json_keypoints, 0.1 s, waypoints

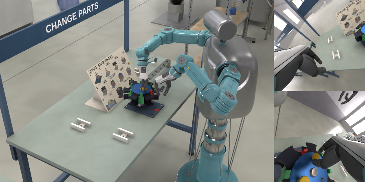R 482 -46 164, 0 0 -100, 1 100 0, 11, tips 15 28 124, 16 64 125, 7 44 63. L 402 299 347, 0 0 -100, -100 0 0, 6, tips 15 -32 124, 16 -62 125, 6 -44 74. Base. Camera 541 1841 1348, -1 -84 -54, -100 0 1
{"right": {"points": [481.4, -46.3, 284.0, 481.6, -61.6, 164.0, 481.9, -30.5, 164.0], "thumb": [15.3, 28.0, 124.2], "index": [15.9, 63.8, 125.3], "middle": [6.7, 44.4, 62.6]}, "left": {"points": [401.9, 299.4, 467.0, 388.7, 299.4, 347.0, 414.6, 299.5, 347.0], "thumb": [15.3, -31.9, 124.2], "index": [15.8, -61.8, 124.9], "middle": [6.2, -43.8, 73.9]}, "base": [0.0, 0.0, 0.000]}

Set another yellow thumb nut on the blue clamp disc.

{"right": {"points": [481.4, -46.1, 284.0, 478.9, -55.6, 164.0, 484.6, -36.4, 164.0], "thumb": [17.4, 49.5, 117.1], "index": [19.1, 41.7, 117.2], "middle": [6.8, 44.4, 62.5]}, "left": {"points": [402.7, 298.9, 467.1, 389.3, 298.8, 347.1, 415.4, 299.0, 347.1], "thumb": [15.4, -32.3, 124.3], "index": [15.7, -61.8, 124.9], "middle": [6.3, -43.9, 73.3]}, "base": [0.1, 0.0, 0.000]}
